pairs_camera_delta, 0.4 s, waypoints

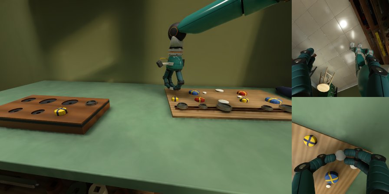R 125 -38 559, 0 93 36, -36 -34 87, 17, tips 0 -18 129, 12 16 131, -12 15 131. L -436 -22 -259, 0 94 35, 69 -25 68, 126, tips 0 75 145, 12 -74 147, -12 -74 147. Base. Head -40 21. Camera 198, 0 -93 -36

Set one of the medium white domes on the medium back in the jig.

R: position x=-75 y=-5 z=-51 rotation rx=+0.1 ry=+7.0 rz=+2.7 grip=-15 thumb thumb_x=+0 thumb_y=+3 thumb_z=-1 index index_x=+0 index_y=-3 index_z=-1 middle middle_x=+0 middle_y=-3 middle_z=-1 | L: position x=+0 y=+0 z=+0
